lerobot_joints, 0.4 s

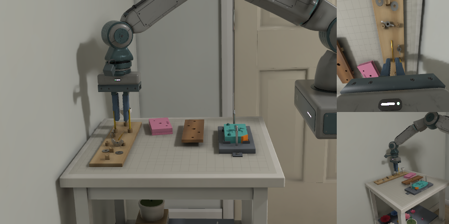R joints -3 57 24 68 -23 59 -60, 685 170 883, 1 0 -100, 100 -2 1, 14. Torso joints 524. Base. Camera 439 1438 1242, 9 -96 -26, -100 -8 -4
{"j1.pos": -2.5, "j2.pos": 56.7, "j3.pos": 24.0, "j4.pos": 68.4, "j5.pos": -23.5, "j6.pos": 59.0, "j7.pos": -60.5, "grip.pos": 12, "t1.pos": 523.8, "forward.pos": 0.0, "left.pos": 0.0, "turn_left.pos": 0.0}

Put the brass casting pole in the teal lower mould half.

{"j1.pos": -3.1, "j2.pos": 59.4, "j3.pos": 23.1, "j4.pos": 68.5, "j5.pos": -24.1, "j6.pos": 56.1, "j7.pos": -59.5, "grip.pos": 12, "t1.pos": 523.9, "forward.pos": 0.0, "left.pos": 0.0, "turn_left.pos": 0.0}
